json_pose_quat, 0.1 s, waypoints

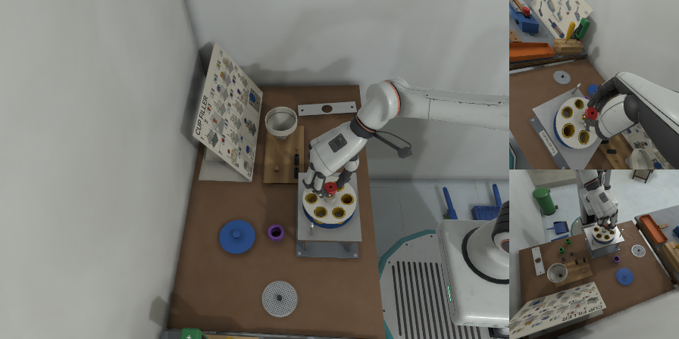R 524 -101 237, 0 0 -100, 90 43 0, 28, tips 22 43 176, 34 92 178, 9 92 177, -15 61 79, -31 59 72. Base. Camera 596 445 1173, 13 -53 -84, -99 -8 -10
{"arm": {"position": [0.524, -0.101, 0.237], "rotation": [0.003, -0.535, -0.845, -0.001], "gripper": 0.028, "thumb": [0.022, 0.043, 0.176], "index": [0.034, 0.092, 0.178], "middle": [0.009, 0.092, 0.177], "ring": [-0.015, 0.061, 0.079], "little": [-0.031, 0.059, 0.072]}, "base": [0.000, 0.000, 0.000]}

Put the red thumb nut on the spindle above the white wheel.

{"arm": {"position": [0.524, -0.101, 0.234], "rotation": [0.001, -0.537, -0.844, 0.000], "gripper": 0.014, "thumb": [0.022, 0.049, 0.174], "index": [0.033, 0.087, 0.177], "middle": [0.009, 0.091, 0.176], "little": [-0.030, 0.059, 0.072]}, "base": [0.000, 0.000, 0.001]}
